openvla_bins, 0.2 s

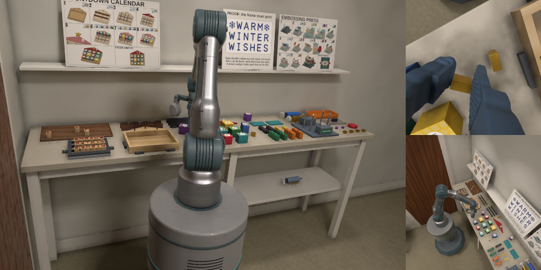R -50 3 1452, -9 92 38, -93 -22 30, 23. Base. Camera 609, 9 -92 -38

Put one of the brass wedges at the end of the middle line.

99 112 111 127 139 131 36 128 128 128
